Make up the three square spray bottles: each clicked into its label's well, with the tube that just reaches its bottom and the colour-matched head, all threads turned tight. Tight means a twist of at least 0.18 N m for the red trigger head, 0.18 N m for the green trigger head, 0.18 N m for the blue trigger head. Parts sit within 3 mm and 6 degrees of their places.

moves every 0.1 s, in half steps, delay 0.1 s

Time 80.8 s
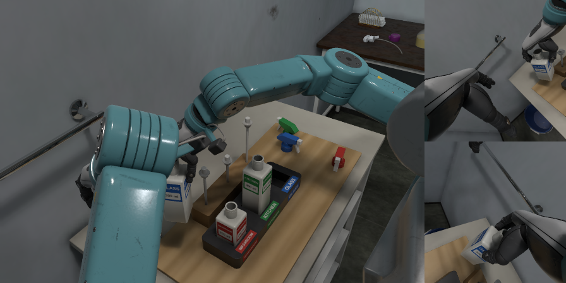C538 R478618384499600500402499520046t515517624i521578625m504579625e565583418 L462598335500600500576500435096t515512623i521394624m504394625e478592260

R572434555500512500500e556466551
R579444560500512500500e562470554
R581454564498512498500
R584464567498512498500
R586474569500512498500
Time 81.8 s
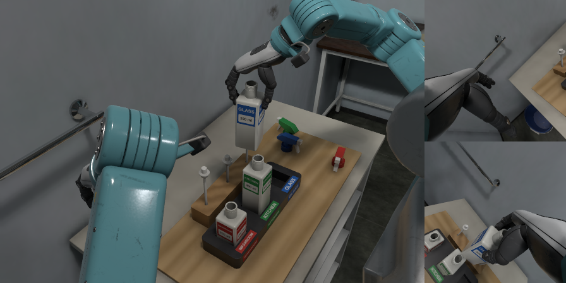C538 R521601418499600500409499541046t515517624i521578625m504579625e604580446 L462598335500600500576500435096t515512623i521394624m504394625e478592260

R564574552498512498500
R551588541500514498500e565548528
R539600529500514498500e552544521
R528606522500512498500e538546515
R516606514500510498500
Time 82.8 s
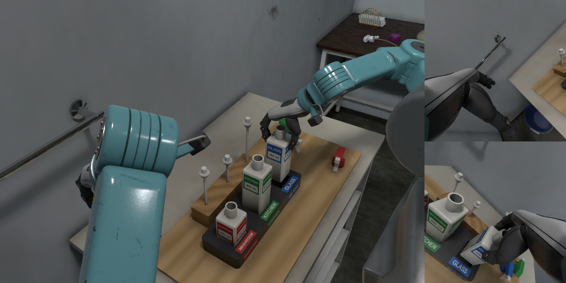C538 R538642431500600500419500558048t515516624i521579625m504579625e621601455 L461598335500600500576500435096t515512623i521394624m504394625e478592260

hold
hold
R498504500
R498508498
R500514498
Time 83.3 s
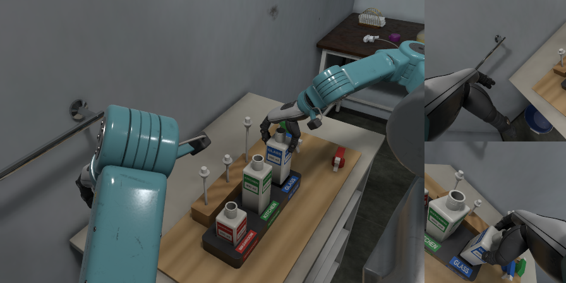C538 R538644431500600500419500558048t515515624i521579625m504579625e621602455 L462598335500600500576500435096t515512623i521394624m504394625e478592260

R500516500
R500518500
R500518500
R502518500
R500518500
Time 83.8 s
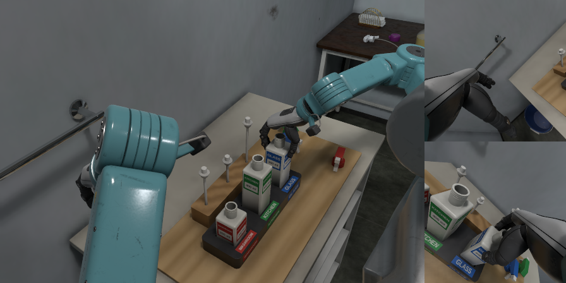C538 R538648431500600500419500558049t515515624i521579625m504579625e621604455 L462598335500600500576500435096t515512623i521394624m504394625e478592260

R500520500
R500520500e500502500
R500518500
R500516500
R500522500
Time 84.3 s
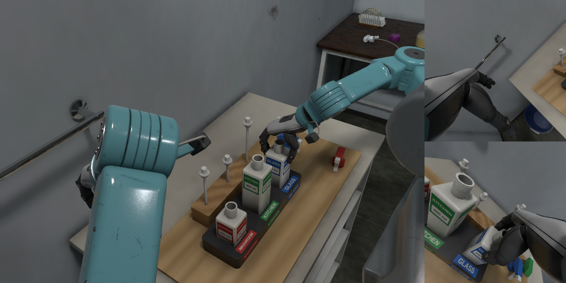C538 R538653431500600500419500558049t515515624i521578625m504579625e621605455 L462598335500600500576500435096t515512623i521394624m504394625e478592260

R500528502
R502528502
hold
hold
R502518500t501518497i500489498m500494499
R502512500t500501500i500500501m500500501
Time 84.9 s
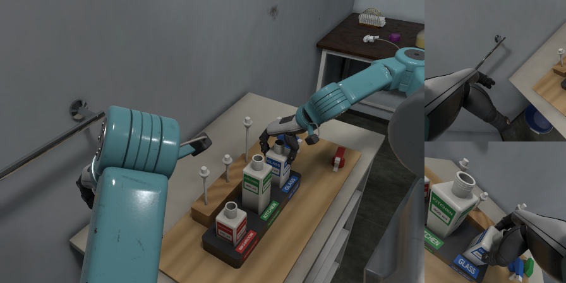C538 R538653431499600500419499558049t515514624i520577625m504578624e621606455 L462598335500600500576500435096t515512623i521394624m504394625e478592260

Rt500499500i500501500m500501500
R502510500t500499500i500502500m500502500
Rt500499500i500502500m500502500
Rt500498500i500502500m500502500
Rt500492500i500508500m500508500
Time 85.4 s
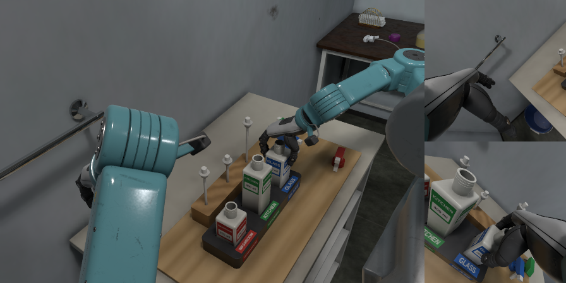C538 R538654431500600500419500558055t514511624i520581625m504581625e621606455 L462598335500600500576500435096t515512623i521394624m504394625e478592260

R500498500i500509500m500509500
R500486500i500506500m500506500
R500468500t501498500
R500442500
R500424500
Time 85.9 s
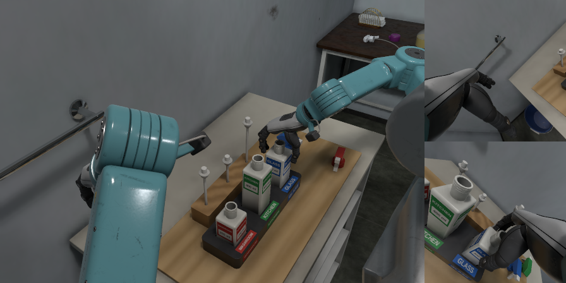C538 R538650431500600500419500558070t515504624i521589625m504589625e621605455 L462598335500600500576500435096t515512623i521394624m504394625e478592260

R500432500t500501500
R498454500e497472496
R500478502
hold
R500500500
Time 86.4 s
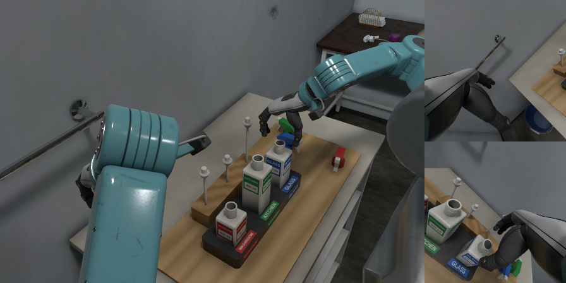C538 R538637431500600500419500558070t515504624i521589625m504589625e621598454 L462598335500600500576500435096t515512623i521394624m504394625e478592260

hold
hold
Rt500498501i500503501m500495499
Rt500493501i498508501m501475490
Rt500488500i496512500m501461473
Rt500487499i495512498m502464459
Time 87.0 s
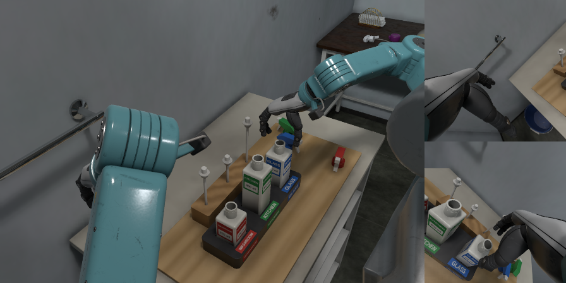C538 R538637431500600500419500558070t515501625i520593626m504579622e621598454 L462598335500600500576500435096t515512623i521394624m504394625e478592260

Rt500491498i498508498m500482465
Ri497504499m500494482
Rm501498493
Ri499501500m501499494
hold
